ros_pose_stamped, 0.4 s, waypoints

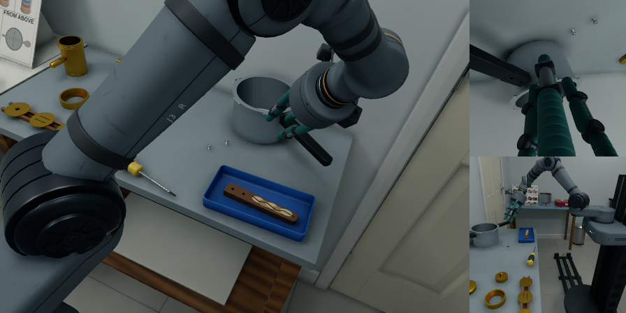R 657 -136 138, 41 42 -81, -86 48 -19, 36. Base. Camera 66 -242 592, 68 23 -69, 41 -91 10
pose: {position: {x: 0.6573, y: -0.1358, z: 0.1378}, orientation: {x: -0.503, y: 0.807, z: 0.073, w: 0.301}}
gripper: {position: 0.0362}
base: {forward: 0.0000, left: 0.0000, turn_left: 0.000}

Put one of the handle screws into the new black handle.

pose: {position: {x: 0.6466, y: -0.0719, z: 0.0945}, orientation: {x: -0.725, y: 0.576, z: -0.068, w: 0.372}}
